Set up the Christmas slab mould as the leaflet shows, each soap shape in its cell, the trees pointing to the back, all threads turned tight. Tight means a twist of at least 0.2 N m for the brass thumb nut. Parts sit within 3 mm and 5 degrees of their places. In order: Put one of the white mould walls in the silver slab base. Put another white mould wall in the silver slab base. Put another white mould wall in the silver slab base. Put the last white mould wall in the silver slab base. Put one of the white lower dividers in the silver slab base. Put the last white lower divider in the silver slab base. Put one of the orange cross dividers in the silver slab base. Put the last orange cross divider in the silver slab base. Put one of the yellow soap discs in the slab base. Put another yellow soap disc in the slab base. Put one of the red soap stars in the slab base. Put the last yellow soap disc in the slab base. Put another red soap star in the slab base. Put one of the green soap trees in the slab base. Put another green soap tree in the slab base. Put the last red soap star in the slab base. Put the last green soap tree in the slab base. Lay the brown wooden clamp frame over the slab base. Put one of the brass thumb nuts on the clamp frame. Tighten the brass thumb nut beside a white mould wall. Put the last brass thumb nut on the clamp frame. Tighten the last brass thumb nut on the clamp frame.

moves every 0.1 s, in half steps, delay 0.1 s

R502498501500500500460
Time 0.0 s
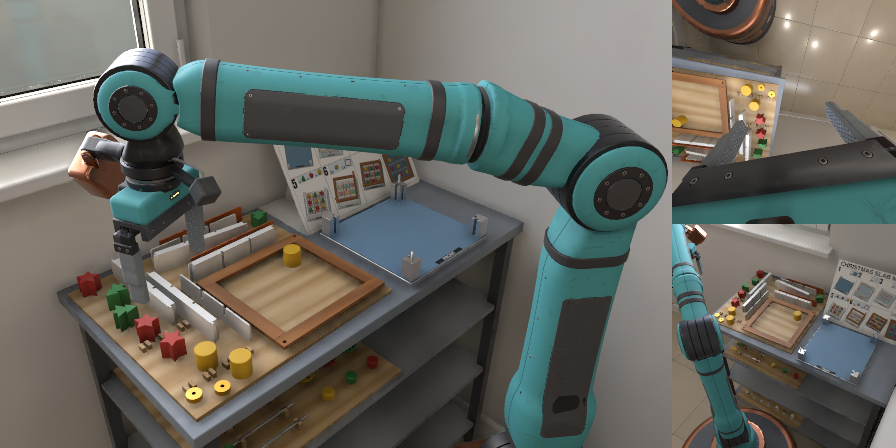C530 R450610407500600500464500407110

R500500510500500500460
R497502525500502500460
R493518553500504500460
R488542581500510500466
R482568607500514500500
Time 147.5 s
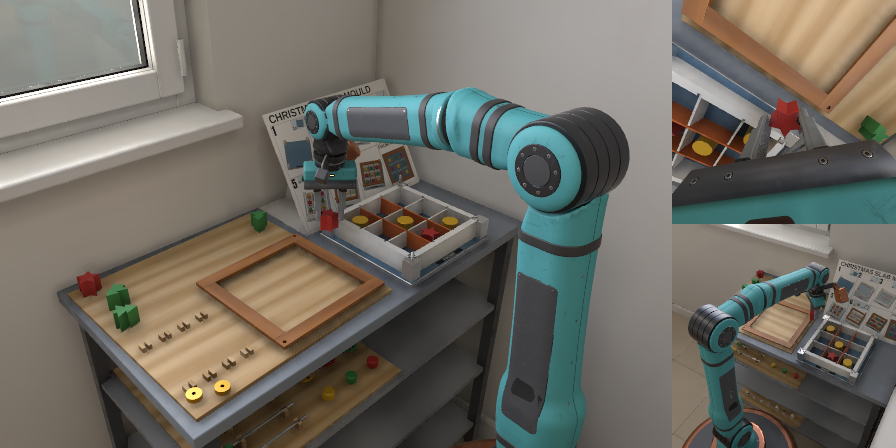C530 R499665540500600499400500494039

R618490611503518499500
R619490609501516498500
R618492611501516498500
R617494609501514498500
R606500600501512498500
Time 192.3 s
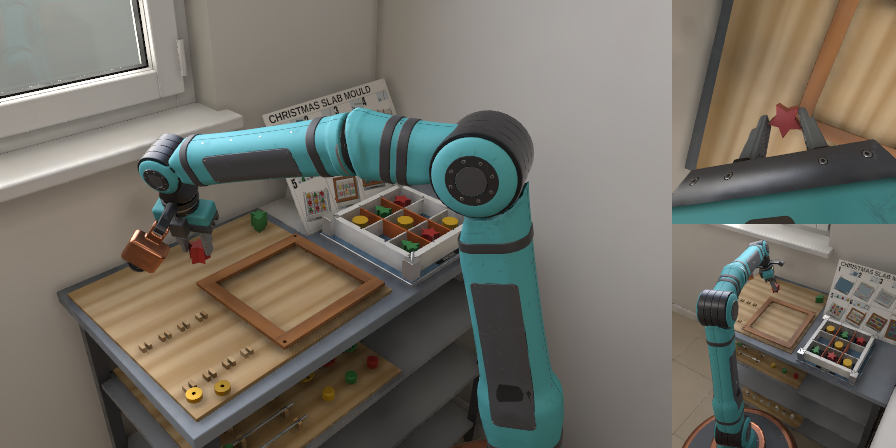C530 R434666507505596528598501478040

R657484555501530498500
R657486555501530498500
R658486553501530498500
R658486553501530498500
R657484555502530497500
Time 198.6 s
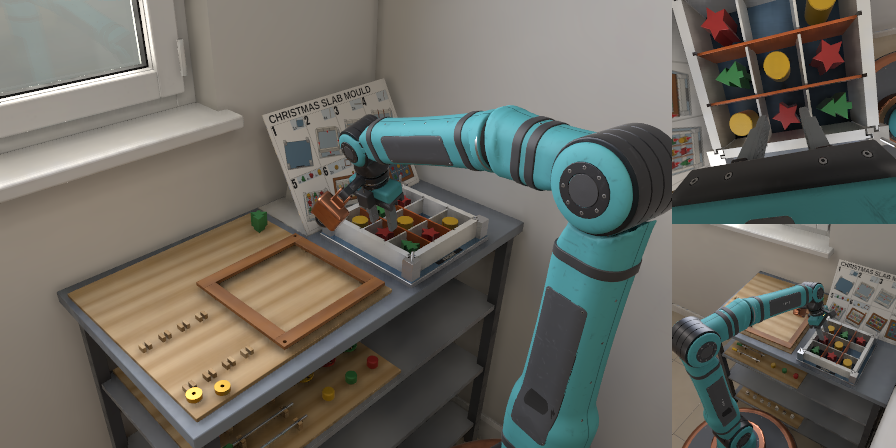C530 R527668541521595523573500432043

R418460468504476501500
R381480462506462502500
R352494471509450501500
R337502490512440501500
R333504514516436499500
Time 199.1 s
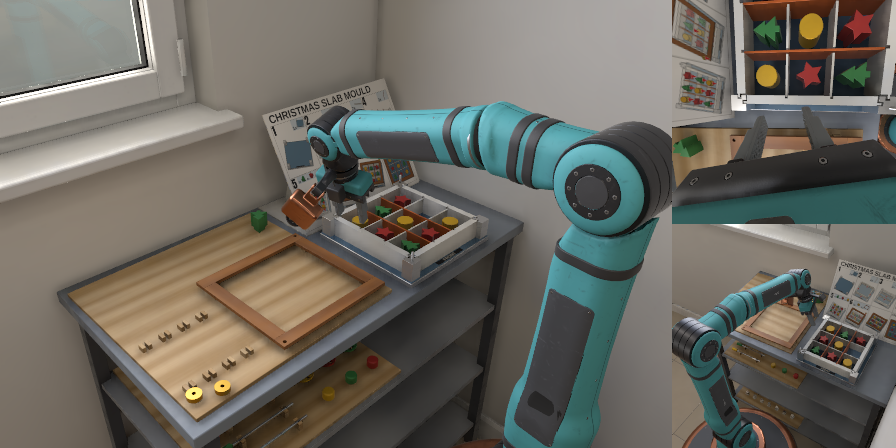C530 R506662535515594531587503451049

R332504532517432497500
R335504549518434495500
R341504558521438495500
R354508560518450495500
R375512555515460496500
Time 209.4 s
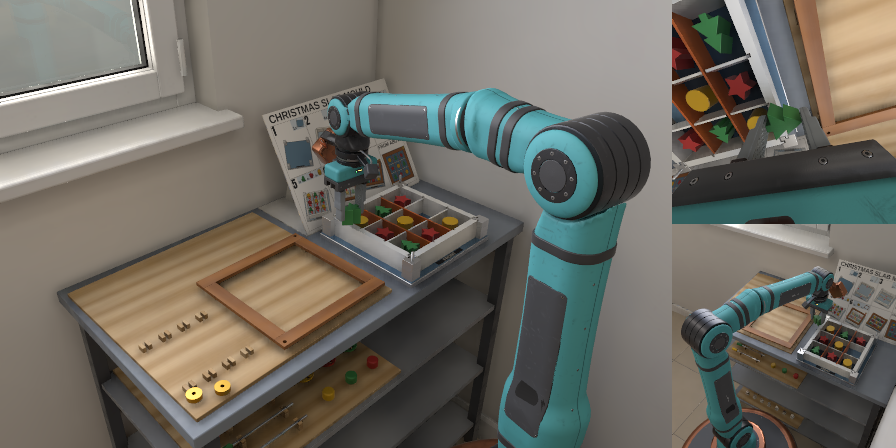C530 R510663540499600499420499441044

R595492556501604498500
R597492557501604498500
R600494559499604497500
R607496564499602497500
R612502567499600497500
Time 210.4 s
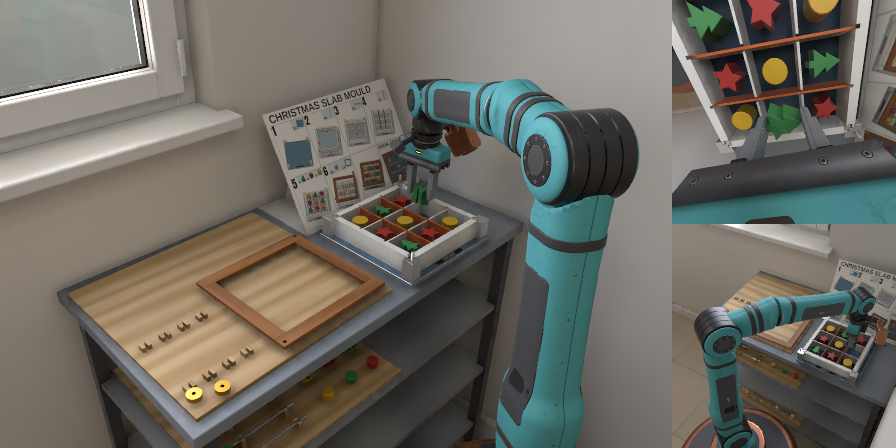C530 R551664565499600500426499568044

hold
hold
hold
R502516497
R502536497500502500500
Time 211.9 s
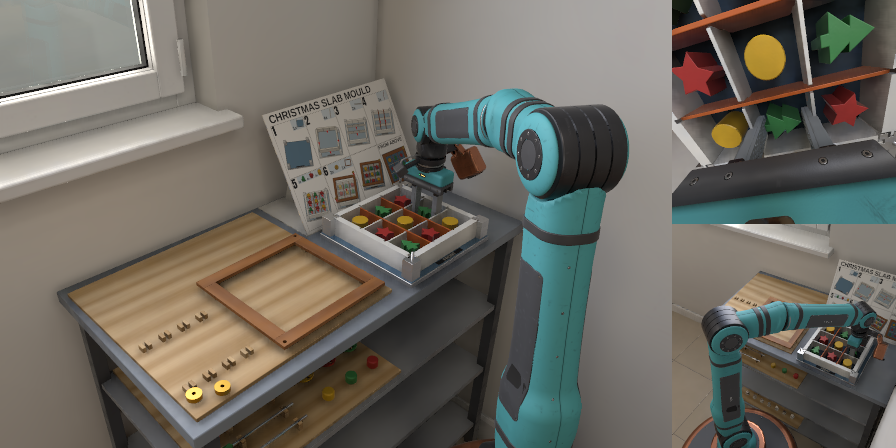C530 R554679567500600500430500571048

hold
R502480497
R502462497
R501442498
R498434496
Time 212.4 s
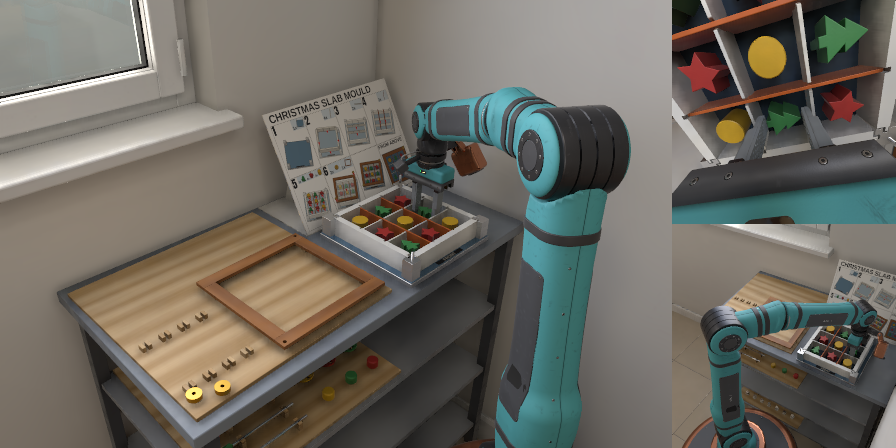C530 R554676567500600500430500571048

R491440489500496500500
R477450477500488500496
R450468456500468500500
R425482436500448500500
R405494420500426500500
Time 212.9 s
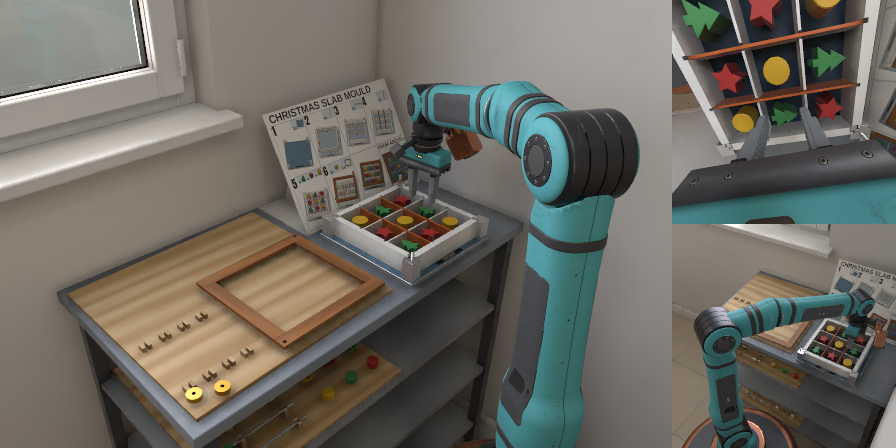C530 R549666563500600500423500564044

R398500412500412500500
R398504412500404500500
R401506415499400502500
R404508417499400502500
R404508417499398502500
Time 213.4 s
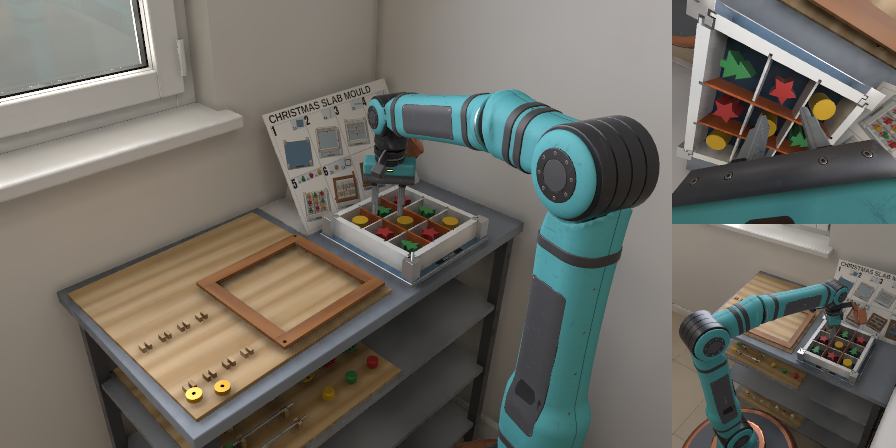C530 R527666545501600500400501503044

R399510414499400502500
R398512412499404502500
R403518419499418502500
R416520428499436502500
R437520447501458503500
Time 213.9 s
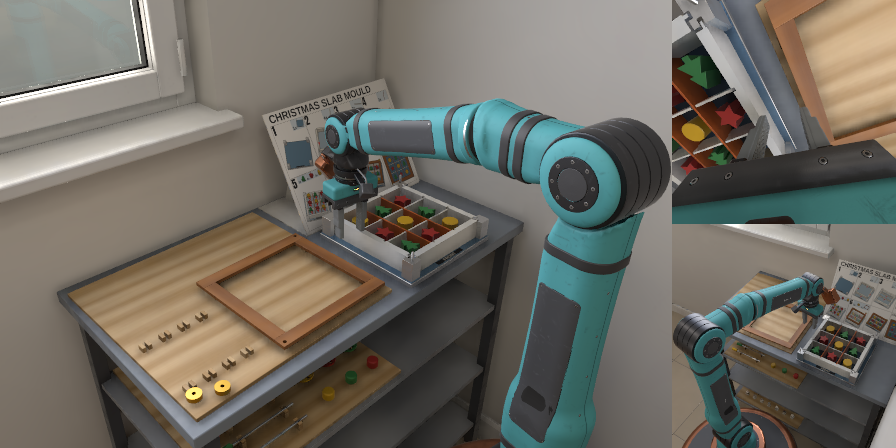C530 R506669528501600500421501439044

R458520462499476502500
R479514481499488502500
R491508492499496502500
hold
hold
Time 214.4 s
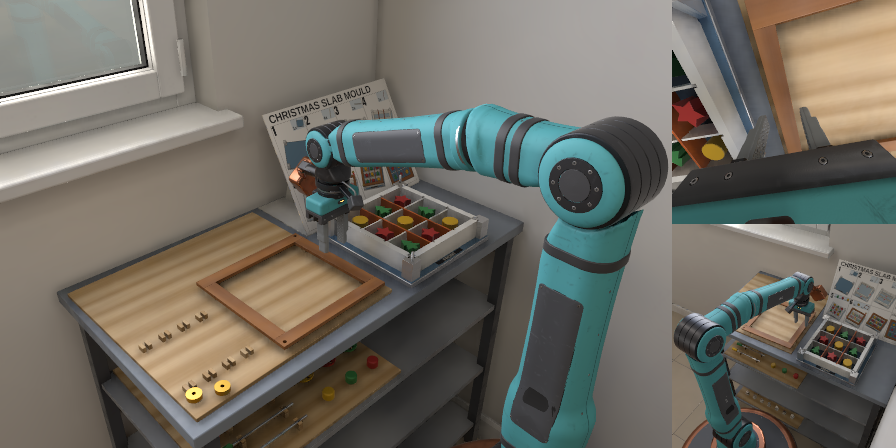C530 R499673522501600500432501427044

hold
R501518498
R501540498
R501552498
R501546498
R501528498
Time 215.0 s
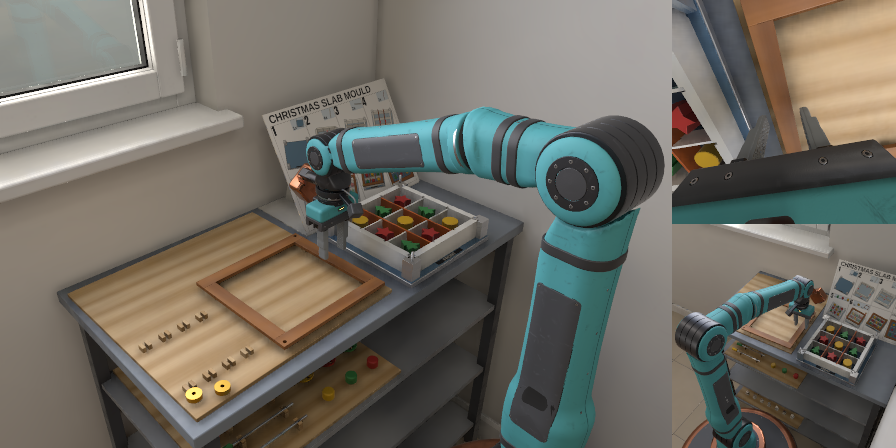C530 R499678522500600500431500427044

hold
hold
R502498497500500500474
hold
hold
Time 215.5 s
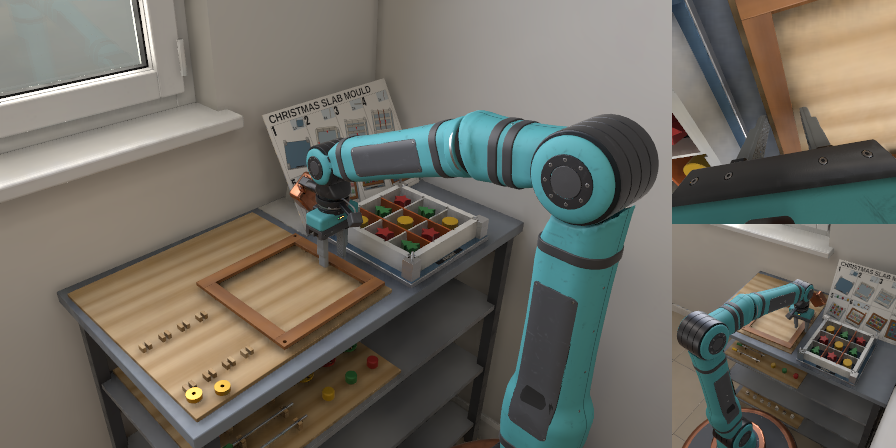C530 R499682522500600500431500427038

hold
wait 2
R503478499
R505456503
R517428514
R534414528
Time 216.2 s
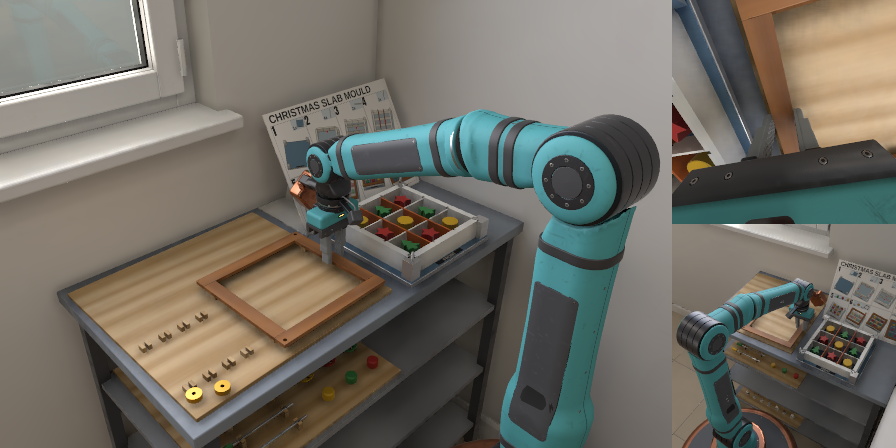C530 R499680522501600500431501427027

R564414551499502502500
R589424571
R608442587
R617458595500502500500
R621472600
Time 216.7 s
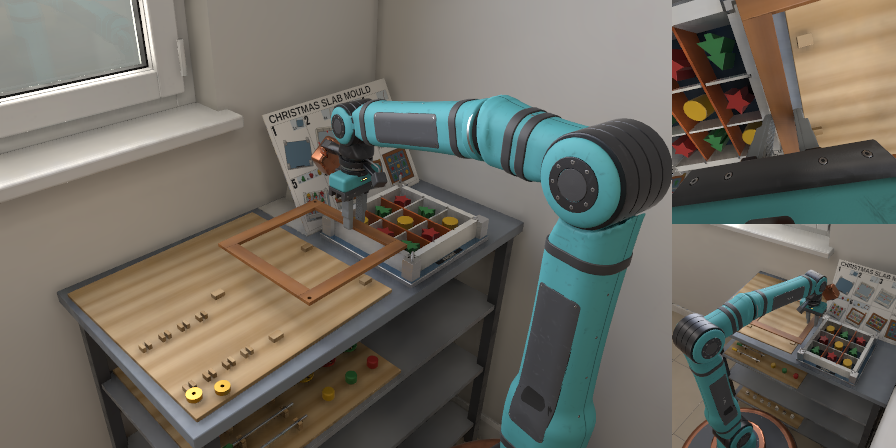C530 R513664533500600500431499428028

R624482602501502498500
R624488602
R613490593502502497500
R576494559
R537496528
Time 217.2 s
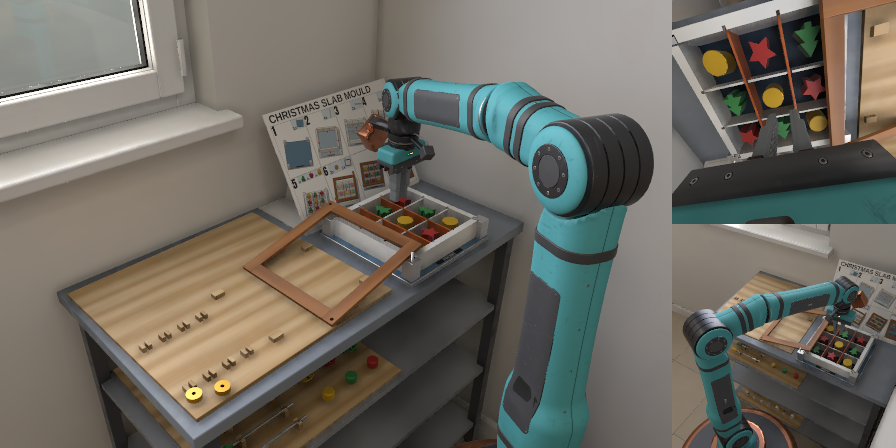C530 R538659555499600499430499429018

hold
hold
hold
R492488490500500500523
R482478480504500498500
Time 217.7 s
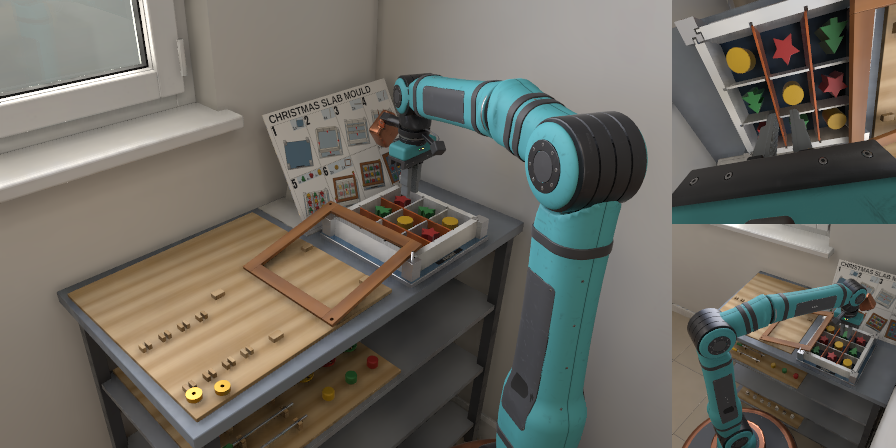C530 R542659558500600500430500429018

R458472459507500493500
R436476441512498489500
R417484426517498483500
R411490422520498482500
R416498425519498484500
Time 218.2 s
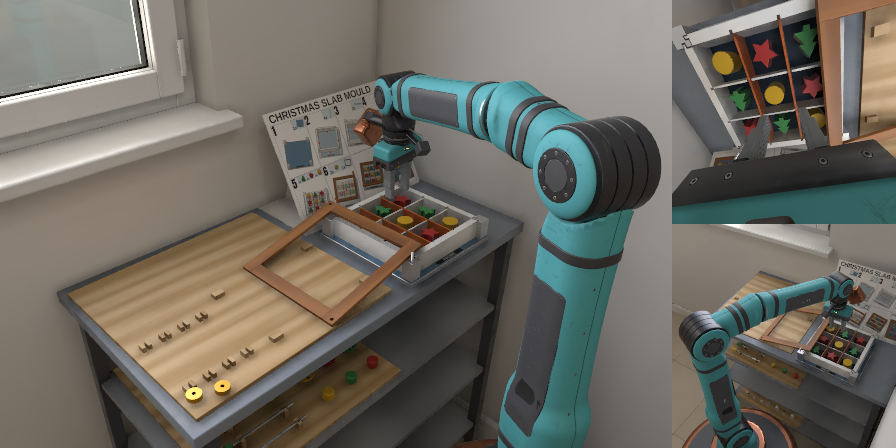C530 R533655550506600506430509429041

R428506436514498487500
R450512453508500491500
R469518471505500496500
R486514485
hold
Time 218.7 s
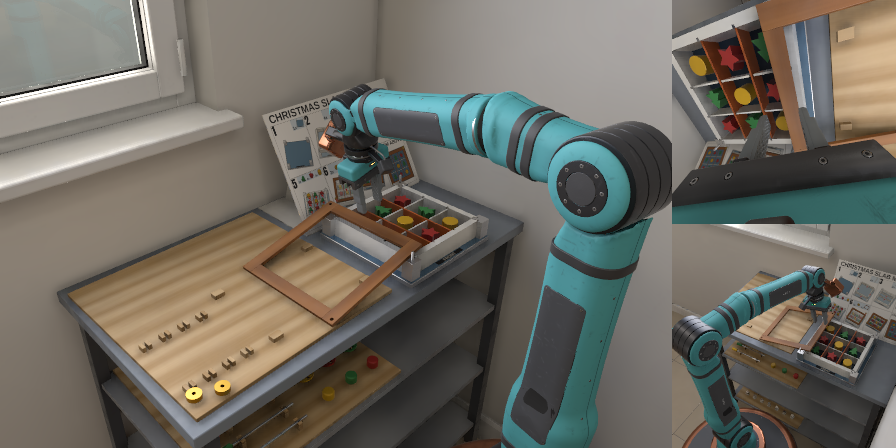C530 R519657538516597516432523430041

R499500497500500500500
hold
hold
R505526503
R508552506
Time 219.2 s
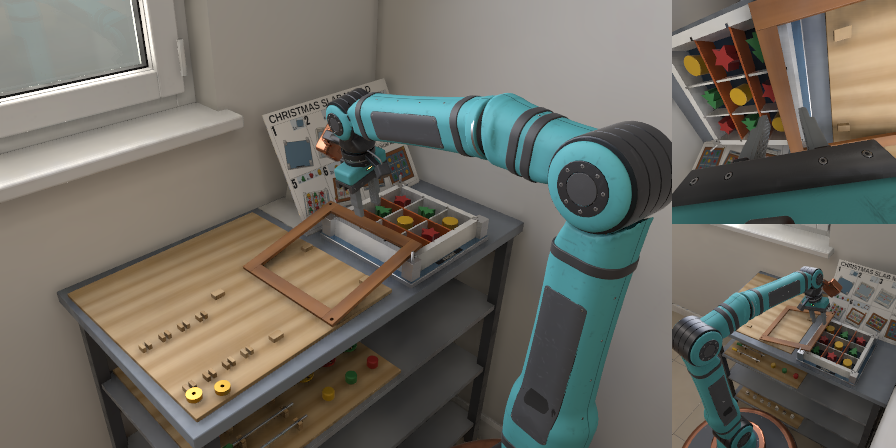C530 R518658537516597516433523430041

R510566510
R509558508500500500488
R506534502
R502516497
hold
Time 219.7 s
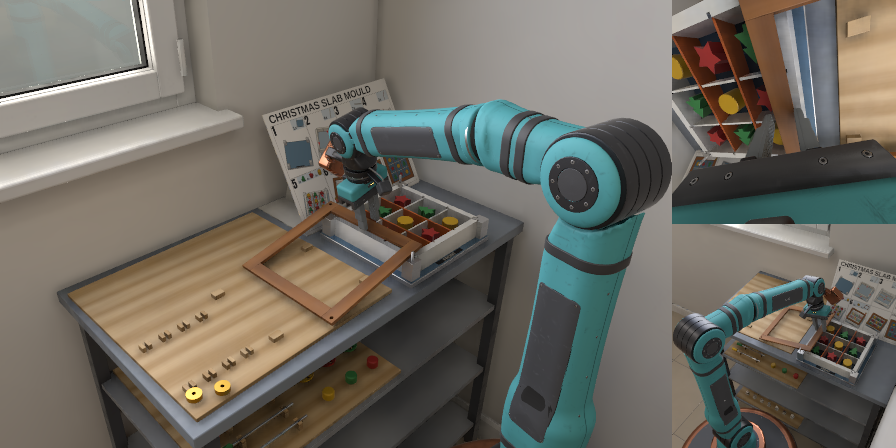C530 R519669539516597516433523430028

hold
hold
R501496498500498500489
hold
hold
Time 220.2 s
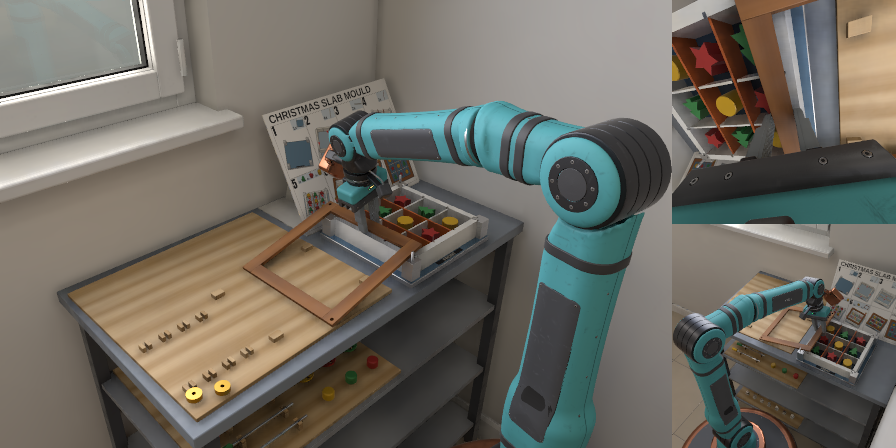C530 R519670539516597516433523430028

hold
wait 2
R501478498
R501456498
R499424497
R502404497
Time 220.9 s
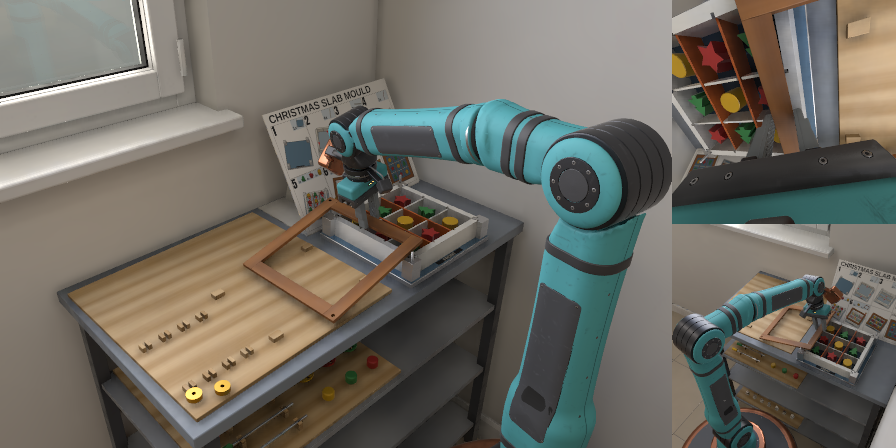C530 R519666539516597516433523429027

R503404499
R511420505499502502500
R529452522498502503500
R552478541495502504500
R579502564493502507500
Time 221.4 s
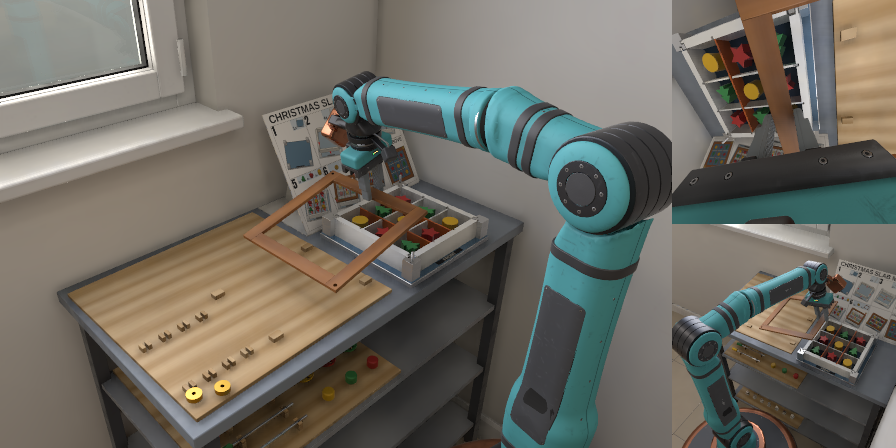C530 R522650541515598516433522429027

R596516579490502510500
R610526588488502514500
R613530590487502515500
R615534591485504514500
R611536589486504513500
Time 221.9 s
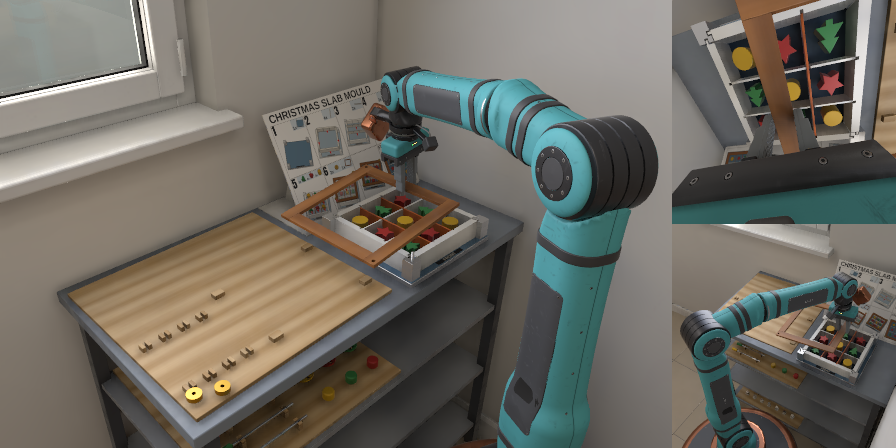C530 R542655559507599507431510429027

R600536581490502510500
R584534568493502507500
R560532546
R538528529496500502500
R518518512499500502500
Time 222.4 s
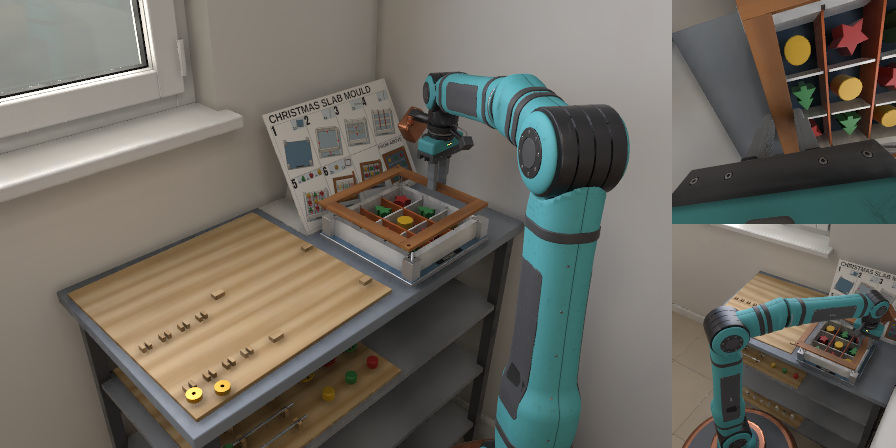C530 R561663574501600501429501430027

hold
hold
hold
R501496498499500502500
R501498498
R502500497
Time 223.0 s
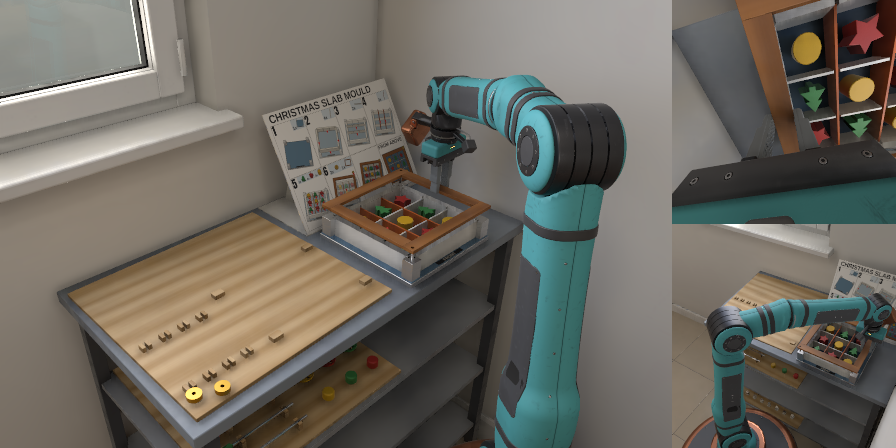C530 R562665575501600500429501430027

R502502497499500502500
R502502497
R501504498
R499504497
R499504497
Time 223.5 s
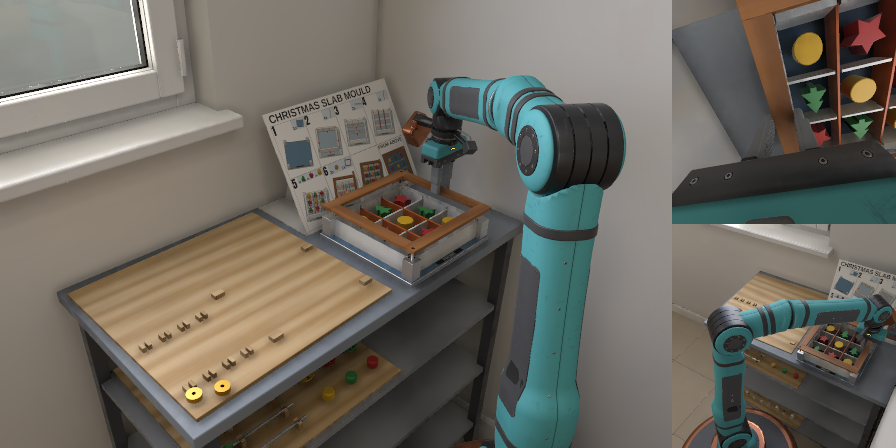C530 R563666575500600500429500430027

R499504497
hold
hold
hold
R502496497
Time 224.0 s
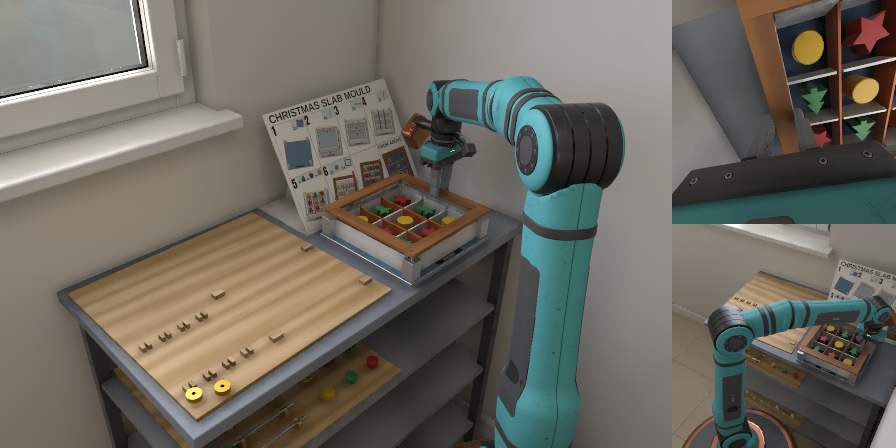C530 R562667575500600500429500430027

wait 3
R499498497
R499504497499500502500
R499508497
R501512498
R501510498499500502500
R501510498
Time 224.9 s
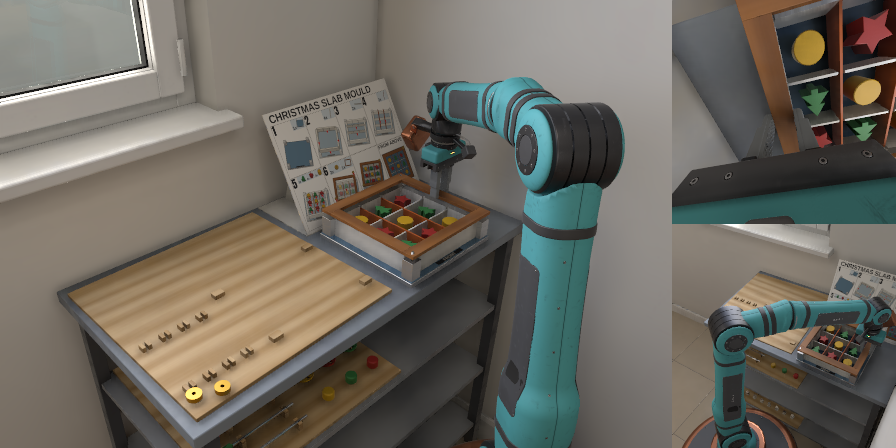C530 R562669575500600500429500430027

R499510497498500503500
R499508497
hold
R501500498
hold
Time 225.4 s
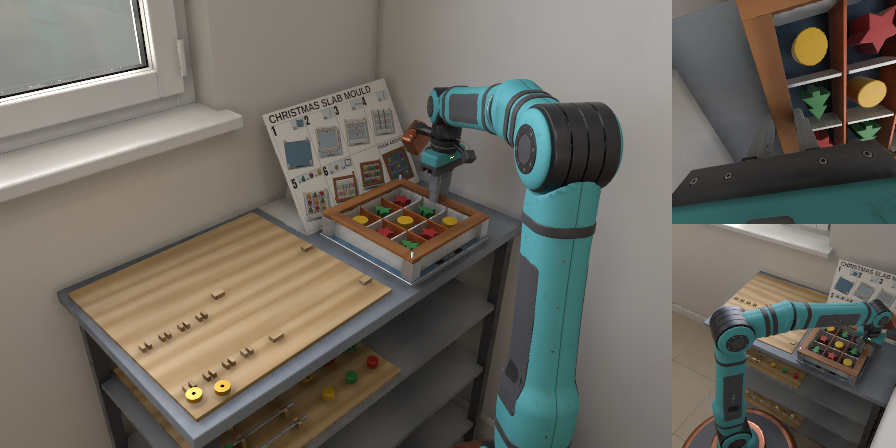C530 R562672575499600499429498430027

hold
R501498498500500500511
hold
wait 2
R502486497
R502468497
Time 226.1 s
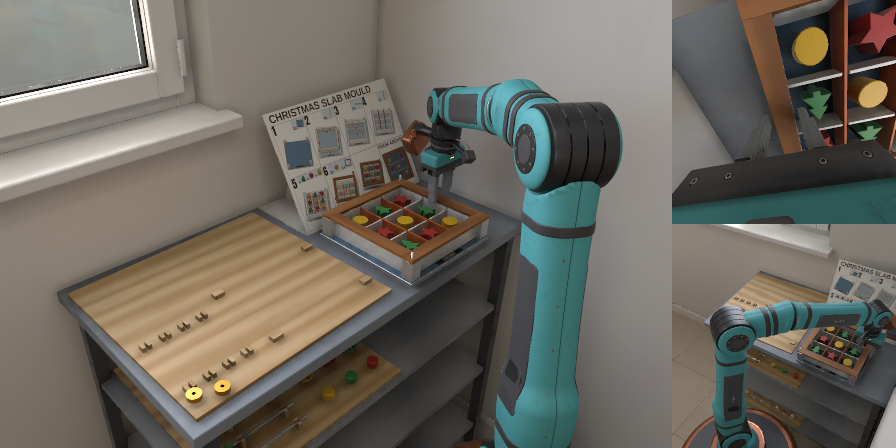C530 R562672575499600499429498430038

R497452493500498500500
R491448484500496500500
R473456462500490500500
R453468431502480501500
R432480402502468501500
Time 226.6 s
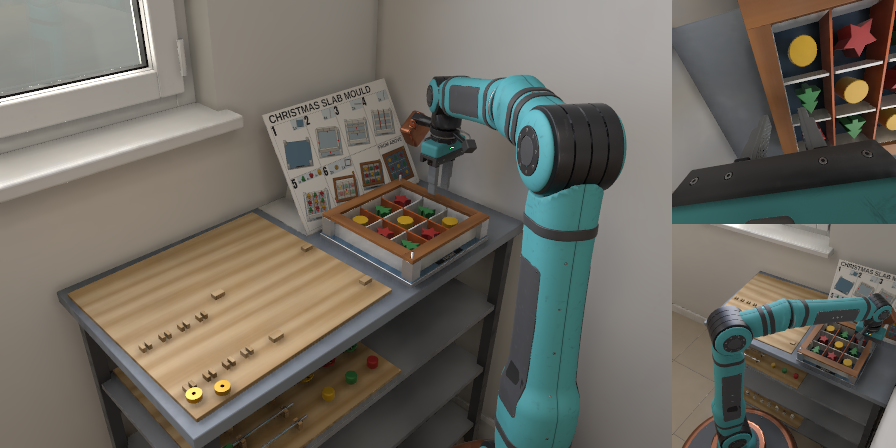C530 R561664573499600499430498428038

R417492380500458500500
R410498370500450500500
R405504367500442500500
R404506364501436503500
R404506364501432503500
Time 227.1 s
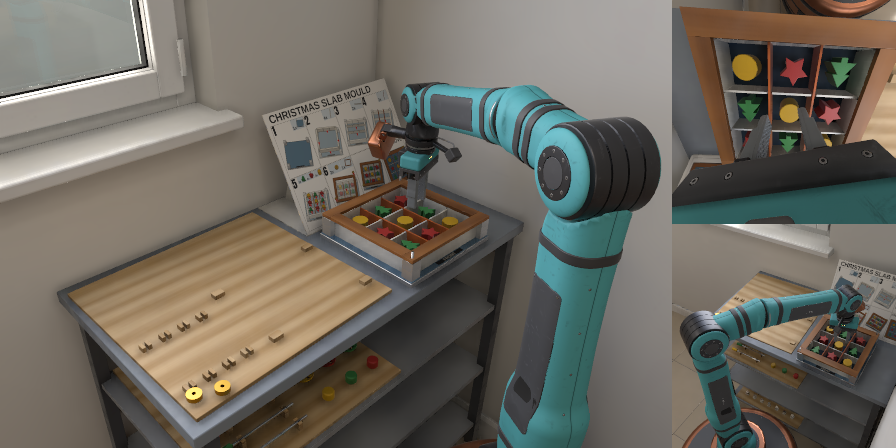C530 R544662550500600499455499411038

R404506364499428502500
R403506365499424502500
R403508365499420502500
R404508364498420503500
R404506364498418503500
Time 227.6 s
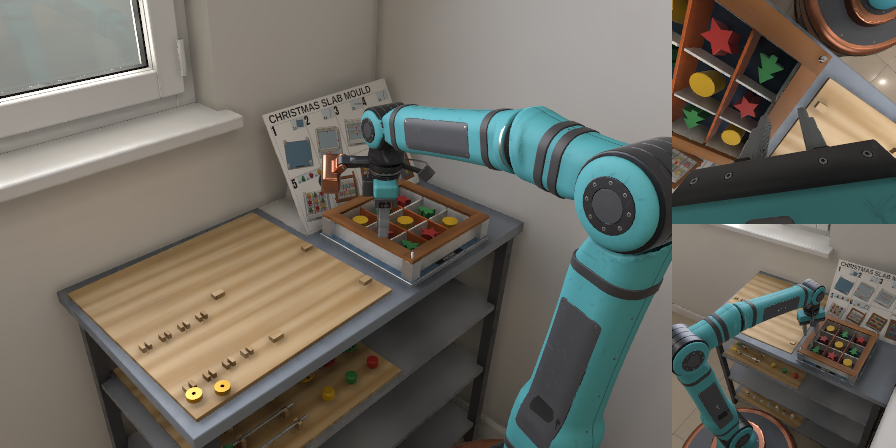C530 R523664522501600500508500400038

R404508364498418503500
R403506365499416502500
R403508365499416502500
R403506365499418502500
R403506365498420503500
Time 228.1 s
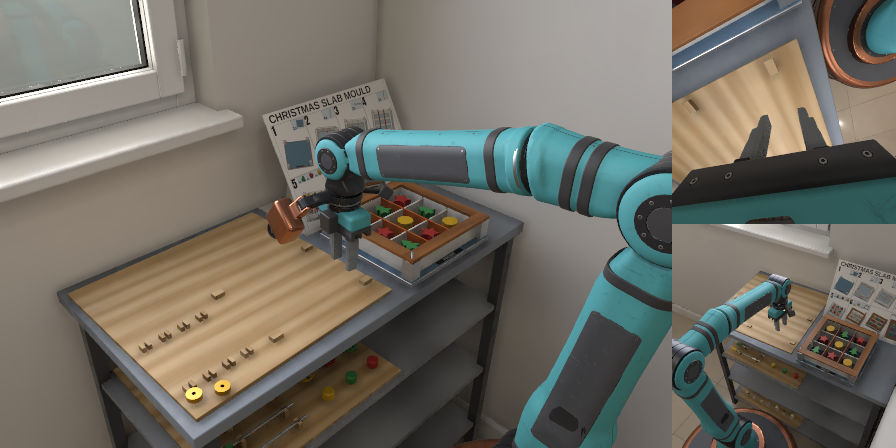C530 R503666493501600500564500423038

R404506364498422503500
R403508365497424501500
R403508365497426501500
R403508365497430501500
R403510365497436501500
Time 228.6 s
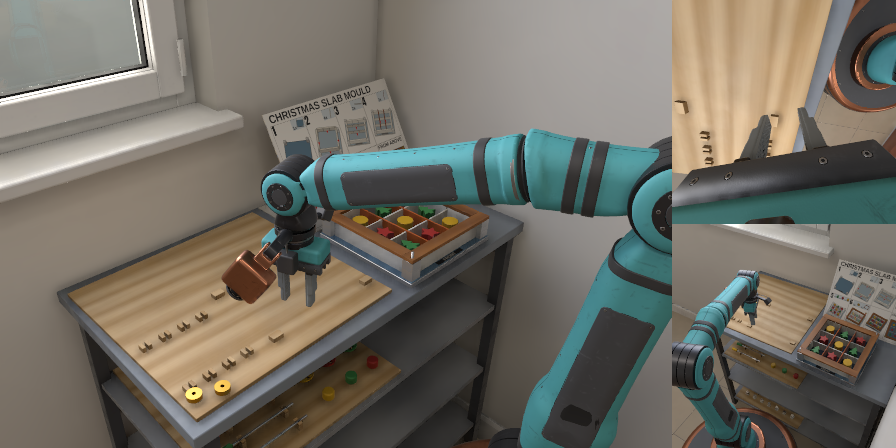C530 R482668465501600501595500470038

R404510364497442501500
R409514372497450501500
R417516384496458502500
R434518409498468503500
R453522434499480502500
